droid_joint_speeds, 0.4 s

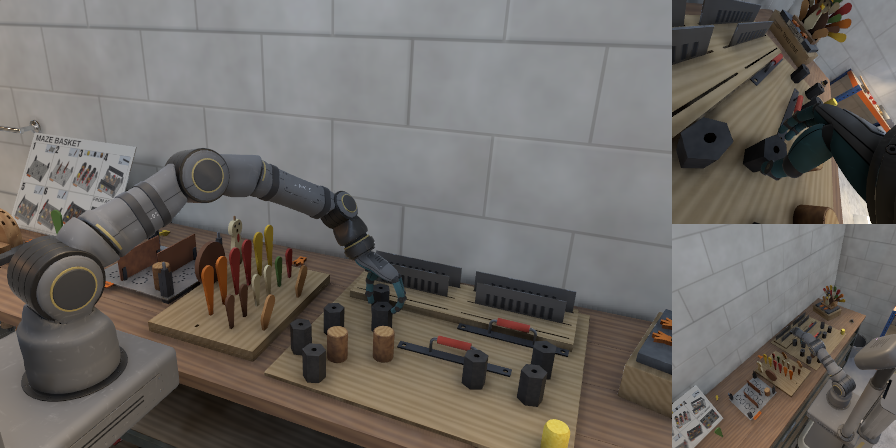R joints 16 61 -17 60 -27 52 90, 536 -333 77, 0 0 -100, -14 -99 0, 46, tips 12 10 105, 18 68 106, 3 67 105. Torso joints 585. Base. Camera -413 -654 657, 84 38 -38, 42 -91 1

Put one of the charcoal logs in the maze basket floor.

[0.00, 0.01, 0.00, 0.00, 0.00, -0.01, 0.00, 0.59, 0.000, 0.010, 0.000, 0.000, -0.016, 0.000, 0.000, -0.015, 0.000, 0.000, 0.000, 0.000, 0.000]
